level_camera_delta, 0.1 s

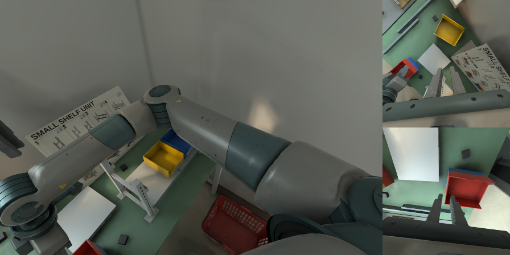R -347 553 67, -15 97 -21, 82 0 -57, 22. L -479 356 275, 0 100 0, -44 0 90, 22. Base. Head -26 45. Camera 703, 0 70 71, 100 0 0

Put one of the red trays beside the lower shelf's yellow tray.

R500525502499499500500 L500500500 B500500500
